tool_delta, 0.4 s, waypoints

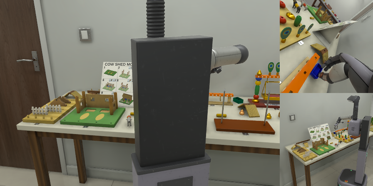R 366 424 1351, 0 100 -1, -95 0 30, 12, tips 12 27 105, 20 51 105, 5 52 105, -8 34 56. Base. Camera 1296, -1 32 95, 100 3 0

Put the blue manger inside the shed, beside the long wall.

R487506570500499499501t500500500i500500499m500500500r499500499 B500500500
